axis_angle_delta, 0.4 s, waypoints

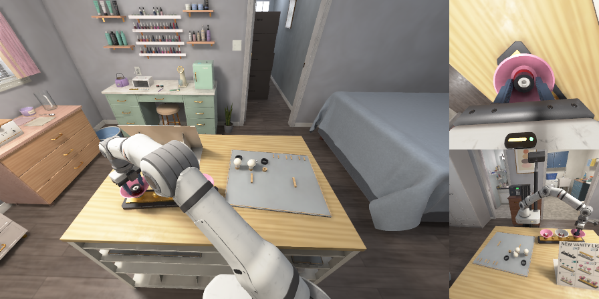R 462 562 921, 0 -1 -100, 87 -50 0, 49. Base. Camera 9 153 1514, 78 2 -63, 3 -100 0

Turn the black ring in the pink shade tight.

position: 0.0 0.1 0.0; rotation: 0.00 0.00 1.00 52.4
base: 0.0 0.0 0.0
